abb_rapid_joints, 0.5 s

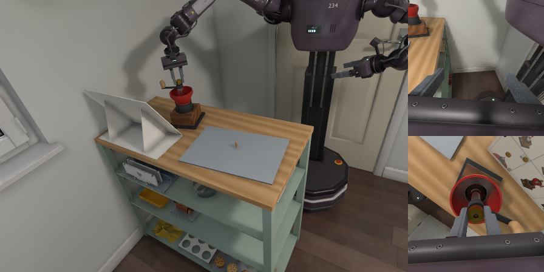R joints -41 144 -10 67 -36 58 -104, 519 -572 1108, 0 0 -100, 64 -77 0, 27. L joints 9 67 -14 128 -69 42 -147, 289 103 1088, -31 -88 -36, -95 33 0, 110. Torso joints 793. Base. Camera 1443 98 1574, -69 -44 -58, -44 89 -15
T_ROB_R: MoveAbsJ [-41.0,144.2,-10.0,67.0,-36.0,57.8,-104.2], vmax, fine, tool0;
T_ROB_R: g_MoveTo 27.1;
T_ROB_L: MoveAbsJ [9.1,67.1,-13.8,127.7,-68.7,42.1,-147.3], vmax, fine, tool0;
T_ROB_L: g_MoveTo 110.0;
Set_torso [793.5];
Set_base [0.0,0.0,0.0];

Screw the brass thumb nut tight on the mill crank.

T_ROB_R: MoveAbsJ [-44.3,138.3,4.3,61.4,-57.6,51.6,-60.8], vmax, fine, tool0;
T_ROB_R: g_MoveTo 20.2;
T_ROB_L: MoveAbsJ [8.9,67.1,-13.8,127.7,-68.7,42.0,-147.5], vmax, fine, tool0;
Set_torso [794.5];
Set_base [0.0,0.2,0.0];
